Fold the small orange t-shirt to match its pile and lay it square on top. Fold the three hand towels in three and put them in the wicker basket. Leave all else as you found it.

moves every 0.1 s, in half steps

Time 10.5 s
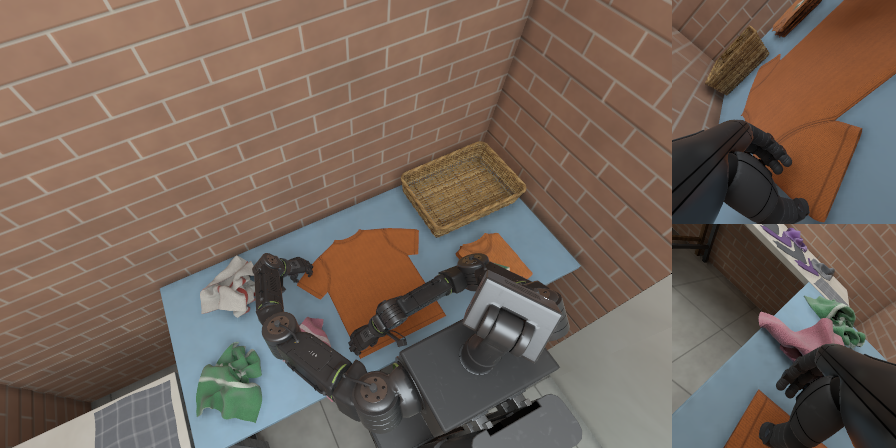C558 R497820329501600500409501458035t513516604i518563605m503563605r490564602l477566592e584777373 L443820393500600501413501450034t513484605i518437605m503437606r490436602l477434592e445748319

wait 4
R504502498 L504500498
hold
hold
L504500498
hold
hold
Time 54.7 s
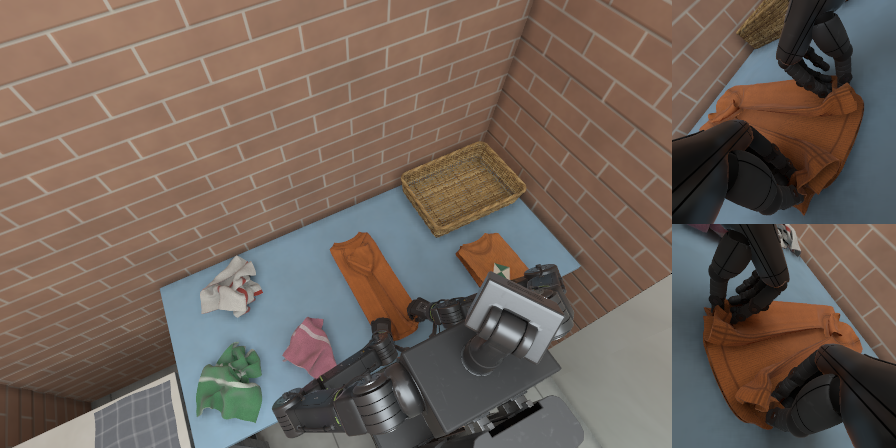C558 R541828355500600500420500561004t512529605i518545606m503546606r490546602l477542592e632777363 L515828342500600500494500400005t513473605i518456606m504455605r489460603l477456592e449777278

Rt500507499i500493498m500494499r500495500 L499508498t500498499i500507498m500505500l500505500
Rt500508499m500494499r500495500 Lm500505500
Rt501512496i499494498m501496498r500495500 Lm500506499
Rt503528488i498486494m501492496 Lt501480494i498507497m500504498
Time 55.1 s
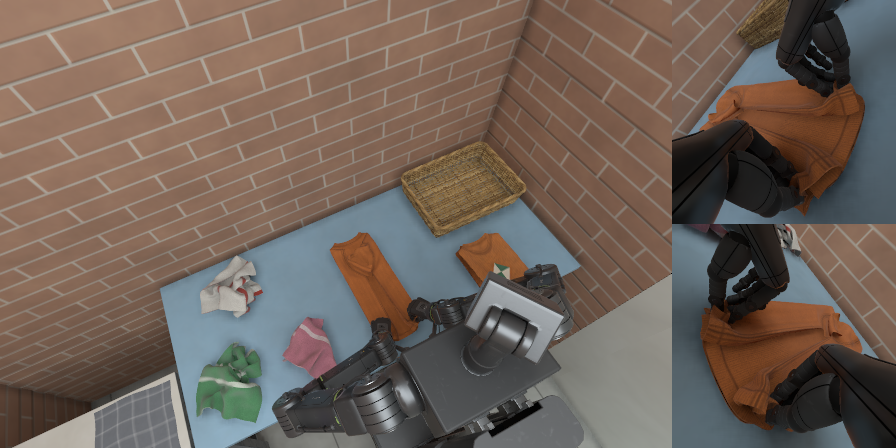C558 R541828355500600500420500561001t512530606i518544606m503544606r490540602l477540592e632777363 L514828342500600500494500400002t513474605i519459605m504459606r489462602l477460592e449777278

Rt506540477i497478489m502488494 Lt504465485i497515493m500507495
Rt507543473i498475487m501487493 Lt506456474i497521488m501510492
R503508501 Lt506459475m501511493
Lt506460475
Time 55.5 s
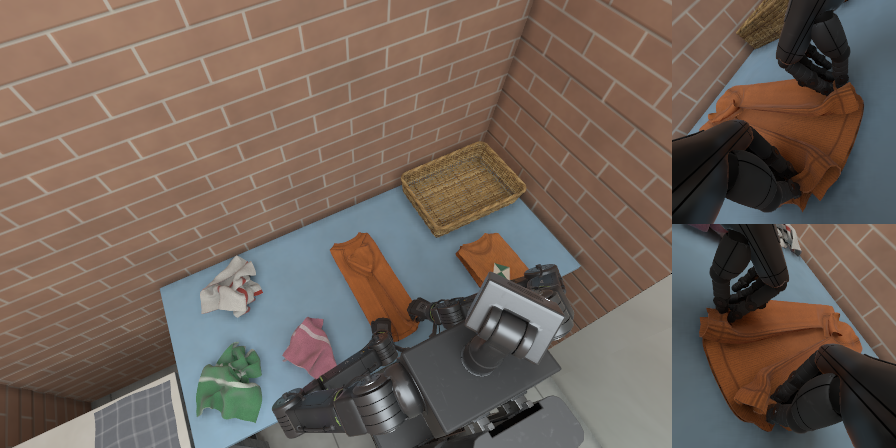C558 R541828355500600500420500561000t513531605i518543606m505544606r490539602l477540592e632777363 L515828342500600500494500400000t513468605i518458605m504459605r489462602l477461592e449777278

Li497523487
hold
hold
R500494504 L497494504
R498478510 L493478510
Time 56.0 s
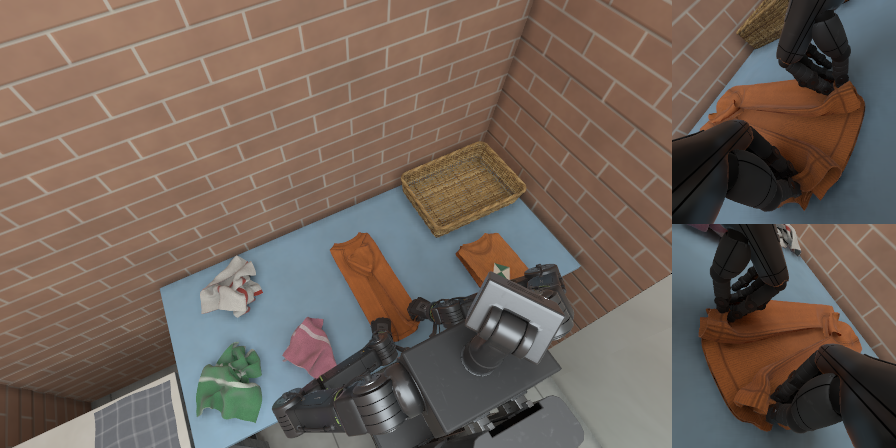C558 R541827356500600500421500561000t513531605i518543606m506544606r490539602l477540592e632777363 L514827342500600500494500400000t513468604i518458606m505458605r489462602l477461592e449777278

R494458520500502500500 L489456519503498501500
R491440528 L485440525
R489432534500502500500 L481434531501496502500
R485432538500502500500 L479432536
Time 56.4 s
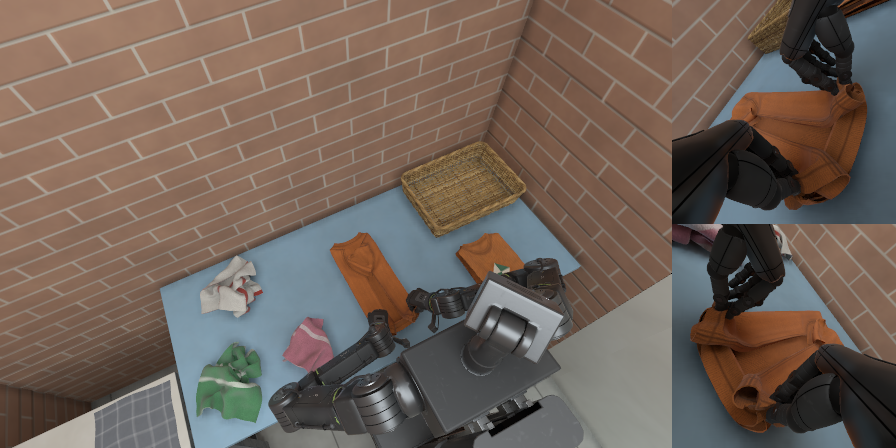C558 R539817361500600500421500562000t513531605i518543606m506544606r490539602l477540592e631775367 L512817347500600500496500400000t514466604i518457606m505458605r489462602l477461592e447775281

R482436542500504500500 L478436541500496500500
R477440546499504498500e470476540 L477438544498496501500e484472545
R475442549496506497500e466464554 L472440549497496499500e481466553
R472444553496506497500e459444568 L472442553496496500500e475450565
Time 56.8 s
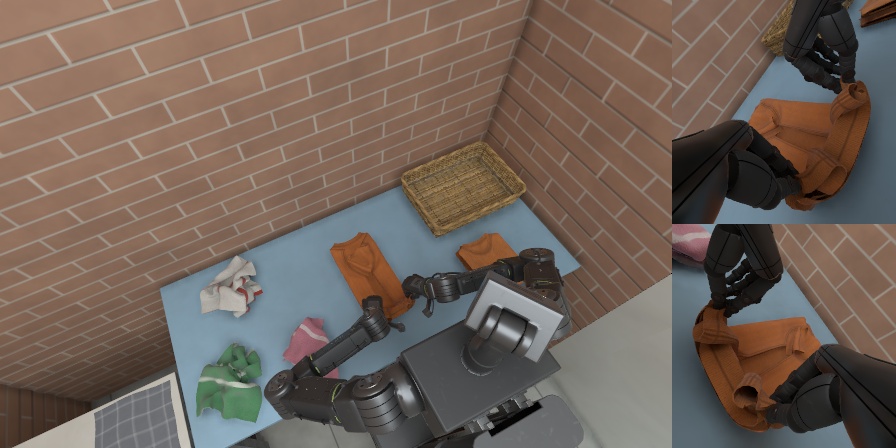C558 R535806369501600499423502564000t513531605i518543606m506544606r490539602l477540592e627771373 L507806355500600499498499400000t514465604i518457606m505458605r489462602l477461592e445771288

R470448558496506495500e458436571 L470448558496494500500e474442567
R469452561497506495500e459434563 L469454561494494501500e476438567
R468460564496504495500e462434555 L468460564494494501500e479436563
R468466564496504495500e462430551 L468466564493496499500e480430560
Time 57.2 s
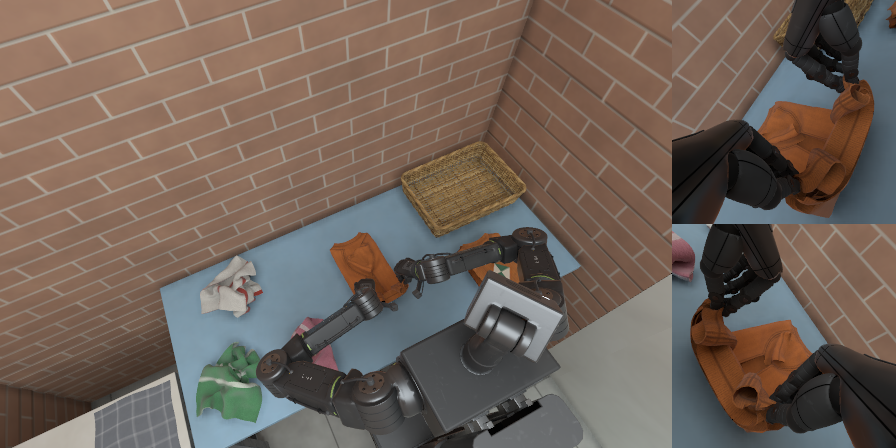C558 R530799380504600496425506566000t513531605i518543606m506544606r490539602l477540592e620760384 L502798366500600495501495400000t514465604i518457606m505458605r489462602l477461592e441761299

R467472566495504494500e461426549 L466470564491496500500e483424559
R465476567495504494500e459424544 L463474568491496500500e486422555
R465480567495504494500e460428537 L465480567491496500500e493428552
R467484562495504494500e463438529 L467484562493496499500e497438546
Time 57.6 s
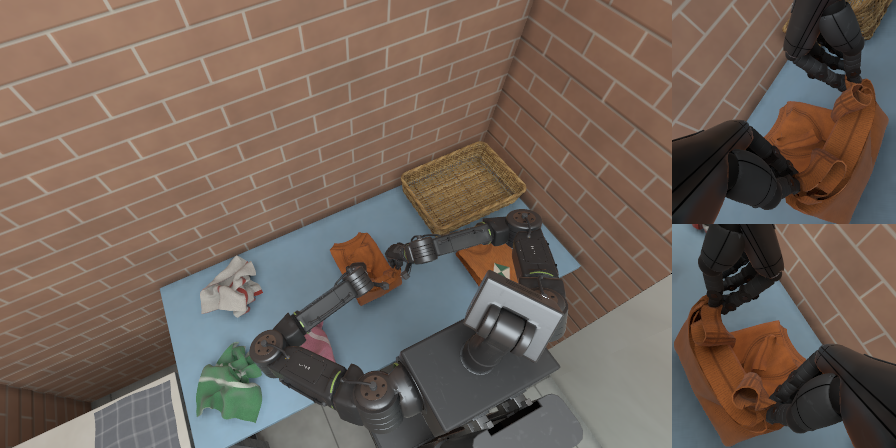C558 R524795391508599493427511567000t513531605i518543606m506544606r490539602l477540592e614748391 L496794377500599490503490401000t514465604i518457606m505458605r489462602l477461592e439749308

R474488552496504495500e468452522 L475488551494496501500e502452537
R480492538496502497500e474464515 L480492538496498500500e502464528
R489496523 L489496523
hold
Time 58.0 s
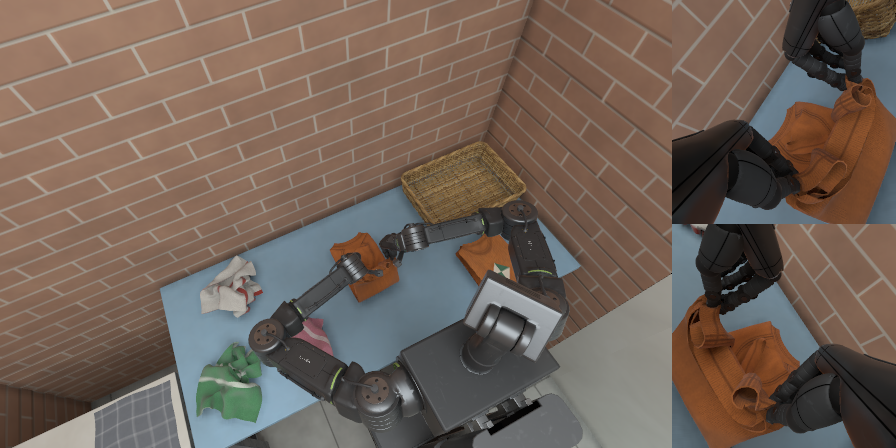C558 R521793398510599490428514568000t513531605i518543606m506544606r490539602l477540592e609741394 L493793384501599487504487401000t514465604i518457606m505458605r489462602l477461592e439742313

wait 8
R501502497
hold
hold
hold
hold
hold
hold
hold
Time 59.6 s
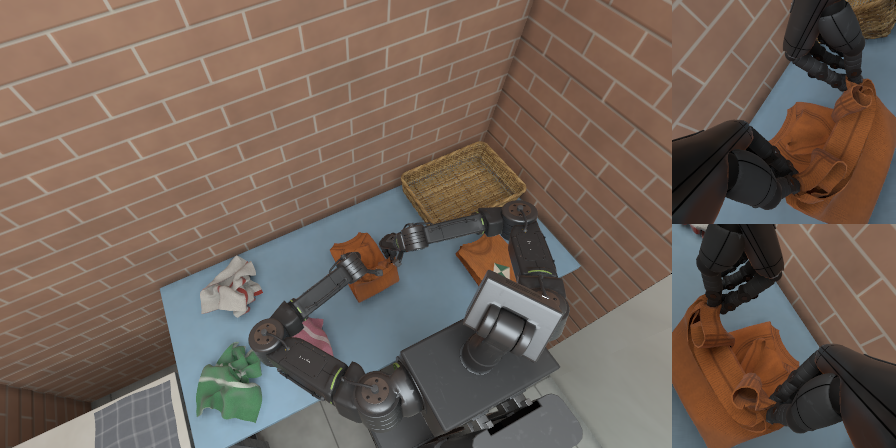C558 R521793398510599490428514568000t513531605i518543606m506544606r490539602l477540592e609741394 L493793384500599487504487401000t514465604i518457606m505458605r489462602l477461592e439742313

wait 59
R496502511499502498500 L493504510498498501500
R488506526498502496500 L487506524496498500500
R478510543496502495500 L478510543494498501500
R472516557496502495500 L473516559493498499500
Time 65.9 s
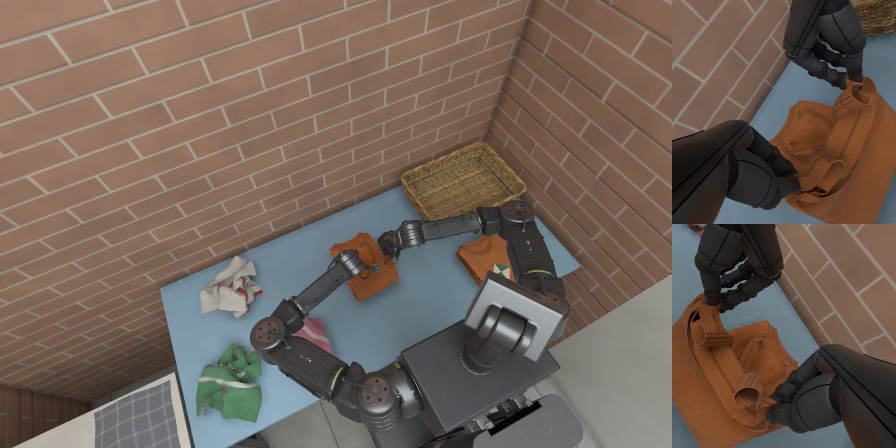C558 R519794401512599489429516568000t513531605i518543606m506544606r490539602l477540592e607741395 L491793387500599485505485401000t514465604i518457606m505458606r489462602l477461592e440742315

R468520564496502495500 L469522565493498499500
R467524566496502495500 L467526566493498499500
R468526564496502495500 L468528564494498501500
R471528560496502495500 L469530561494498501500
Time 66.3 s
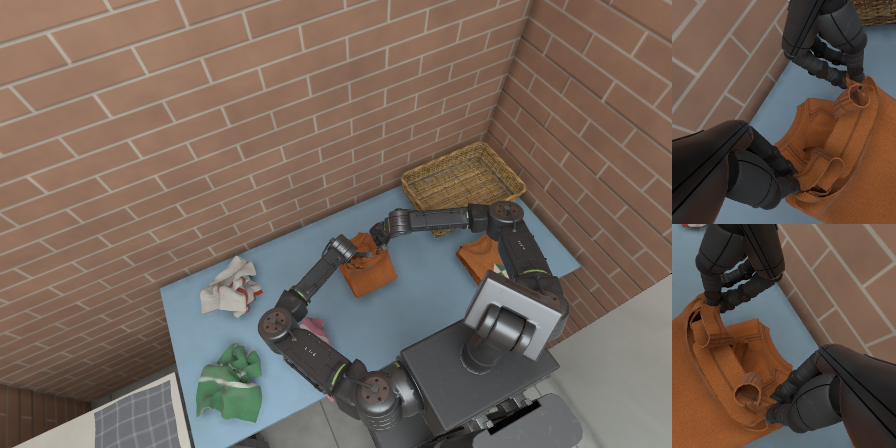C558 R514798413515598485430521568000t513531605i518543606m506544606r490539602l477540592e599742395 L485797399501598479506479402000t514465604i518457606m505458606r489462602l477461592e445743322

R472534557496502495500e441502497 L471536560494498501500
R472540557495502494500 L472540557493498499500
R473546555495502494500 L474546557493498499500
R475552554497502493500 L474552552494498501500
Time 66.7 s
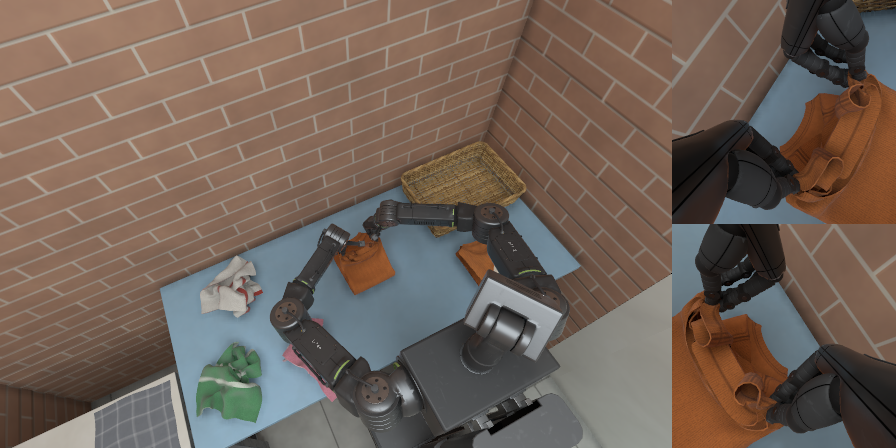C558 R509804423519596481432527568000t513531605i518543606m506544606r490539602l477540592e589743394 L480804409502597474507474404000t514465604i518457606m505458606r489462602l477461592e452745329

R476558549497502495500 L476558549494498501500
R479560545498502496500 L478560543494498501500
R481560535498502496500 L484560536
R485556529 L485556529498498501500
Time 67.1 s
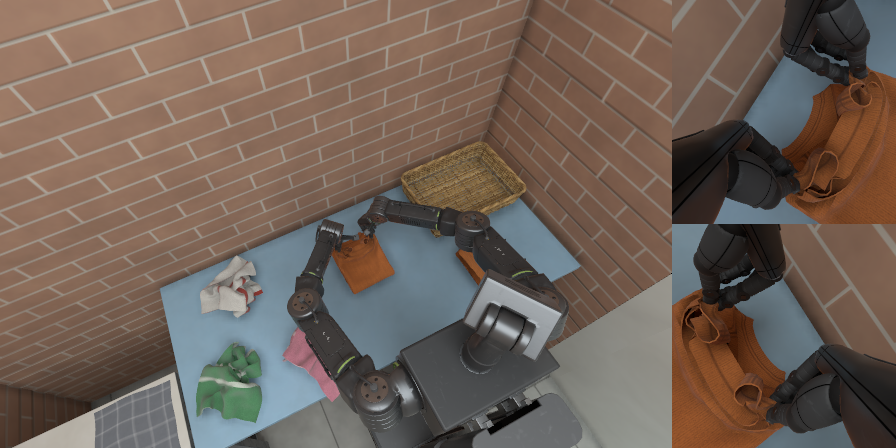C558 R505813431521595478433531568000t513531605i518543606m506544606r490539602l477540592e576747390 L476813417503595470508470405000t514464604i518457606m505458606r489462602l477461592e462748336

R490550520 L489548519499500503500
R493538514502500499500 L493538512
R498524505 L498524505
hold
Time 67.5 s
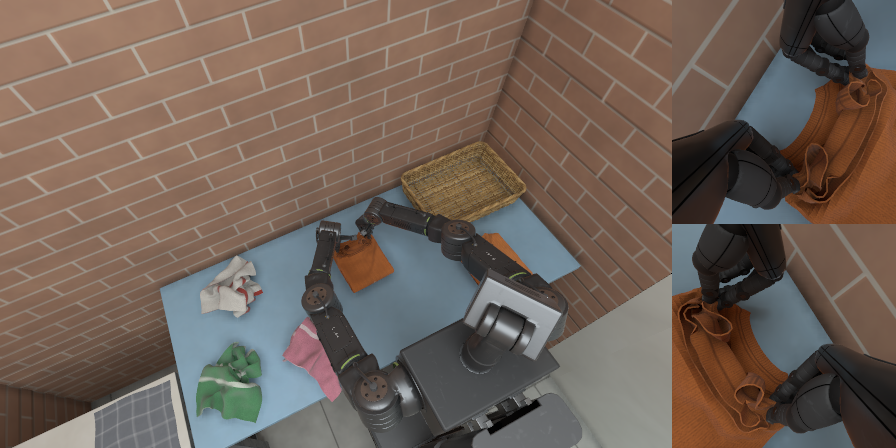C558 R503820434522595478434531568000t513531605i518543606m506544606r490539602l477540592e567750385 L475820420503595469508469405000t514464604i518457606m505458606r489462602l477461592e470751340

hold
hold
hold
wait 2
R503498496
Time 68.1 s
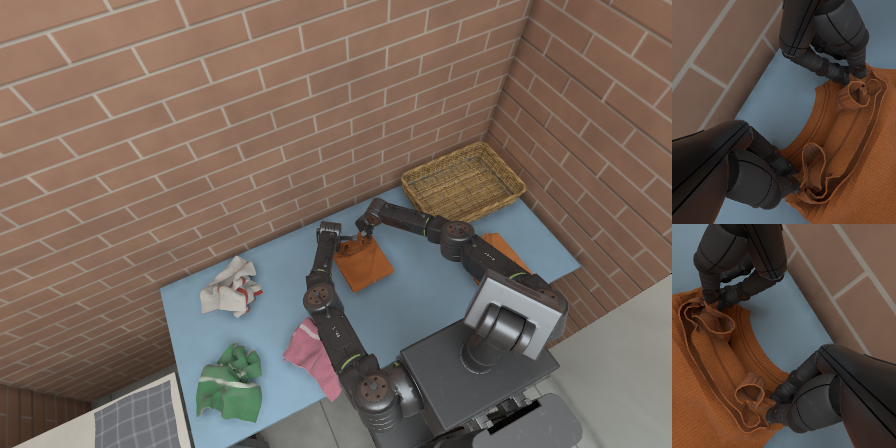C558 R503821434522595478434531568000t513531605i518543606m506544606r490539602l477540592e567750385 L475821420502595469508469405000t514464604i518457606m505458606r489462602l477461592e471751340

L502500495
hold
R503500496
hold
hold
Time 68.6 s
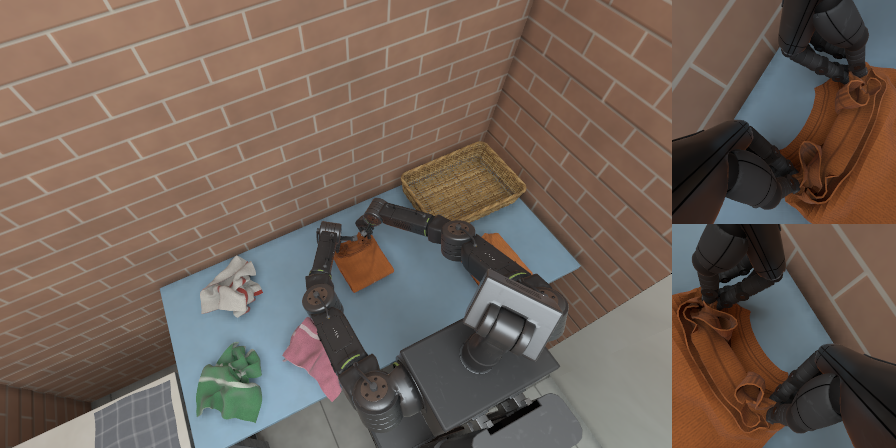C558 R504821434522595478434531568000t513531605i518543606m506544606r490539602l477540592e568750385 L475821420502595469508469405000t514464604i518457606m505458606r489462602l477461592e470751340

L501500497
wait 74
R503500496501500502500t506540476i497478488m499487493r500501500l499501500 L501500497502500499500t504467479i497523488m499511494r500499500l500499500
R501500497503500505500t503525488i499491496m498496496r499507501l498506501 L501500497504500500500t502481490i498511495m499502497r499492501l499493501
R502502499506500508500t501502497i500507499m499509499r499516501l498514501 L499500498509500500500t499504499i499494499m499489500r498481502l499486501
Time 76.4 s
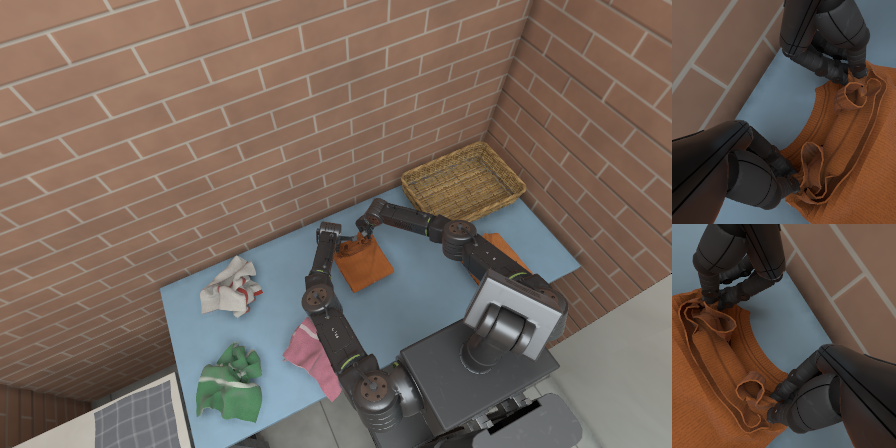C558 R503821434521596479433529568000t512532605i518545606m503545606r489542603l476543593e569750386 L475821420502596471508471405000t514464603i518455606m505457605r489458603l476457592e470751339

R502502499509500509500t500489499i499514499m501512499r499518500l500518500 L499502498513500500500t498515501i500486500m499489499r500484500l500482500
R503502501511500510500t500486500i499515499m501514500r501513499l501514499 L497502499516500501500t499518501i500483500m499484500
R502502499511500510500t500486501m500509500r501507499 L499502498516500501500i500488499m499490500r502494499l501493499e473500484
R502502499510500511500t500494500i500504500m500504500l501504499 L499500498515500499500t500506500i500496499m499495500l501496499
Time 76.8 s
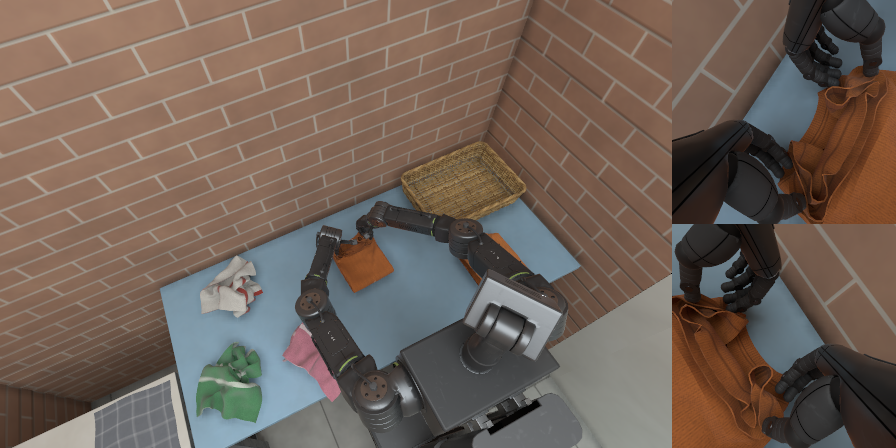C558 R503821435515598485432521570027t512520604i517560605m504559605r490558602l477559592e574751387 L474821421501598479508479403027t513480604i518440605m503441605r489443602l476442592e465752336

R501502497510498511500t500499500 L499500498513500500500t500501500i500501499r500497500
R501502497507498510500r500501500 L501502497511500499500l500498500
R504502498505500506500e511496506 L501502497509500500500
hold
